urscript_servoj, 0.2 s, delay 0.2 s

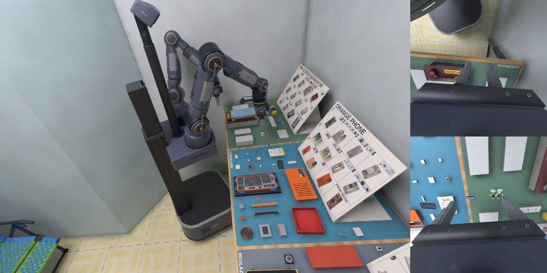R joints -1 16 -7 114 -23 50 33, 394 -274 130, 0 0 -100, 41 91 0, 98. L joints -26 18 -5 128 -24 45 16, 322 126 122, 0 0 -100, 42 91 0, 32. Torso joints 497. Base. Camera -142 -1081 766, 21 79 -57, 91 -37 -19
servoj([-0.0138, 0.2842, -0.1274, 1.9846, -0.4076, 0.8772, 0.5830]) # right
rq_move(29) # right
servoj([-0.4589, 0.3064, -0.0916, 2.2268, -0.4276, 0.7849, 0.2713]) # left
rq_move(181) # left
set_torso([0.497])
set_base([0.000, 0.000, 0.0000])

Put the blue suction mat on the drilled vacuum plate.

servoj([0.0386, 0.2632, -0.1492, 1.9710, -0.4016, 0.8854, 0.5002]) # right
servoj([-0.4595, 0.3068, -0.0918, 2.2264, -0.4283, 0.7853, 0.2723]) # left
set_base([0.000, 0.000, -0.0002])
